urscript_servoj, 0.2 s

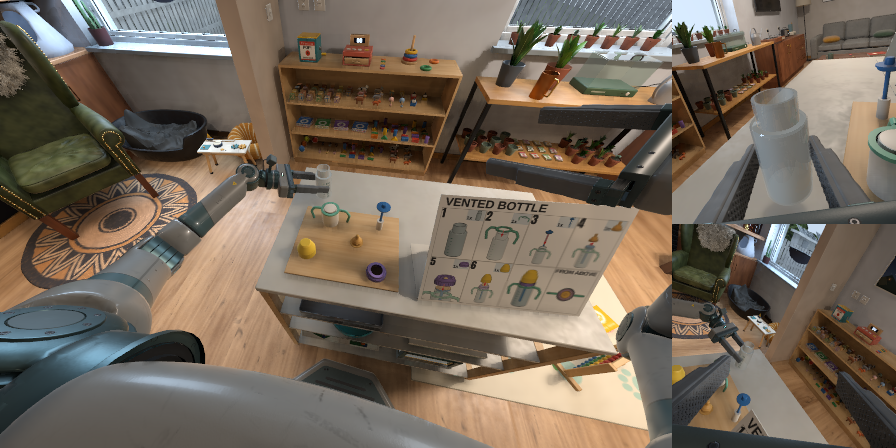R joints 47 37 5 143 -99 91 3, 511 -181 434, 62 71 -32, 78 -56 27, 128. L joints 33 41 -31 82 -71 49 -66, 730 225 77, 48 -82 -31, -87 -50 0, 59. Torso joints 683. Base. Camera 129 20 622, 61 16 -78, 25 -97 0
servoj([0.8161, 0.6424, 0.0814, 2.4901, -1.7326, 1.5893, 0.0600]) # right
rq_move(0) # right
servoj([0.5696, 0.7200, -0.5361, 1.4265, -1.2311, 0.8466, -1.1530]) # left
rq_move(138) # left
set_torso([0.683])
set_base([0.000, 0.000, 0.0000])

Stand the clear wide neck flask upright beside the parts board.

servoj([0.5609, 0.7101, -0.5295, 1.4141, -1.2215, 0.8479, -1.1734]) # left
rq_move(158) # left
set_base([0.000, 0.000, 0.0003])
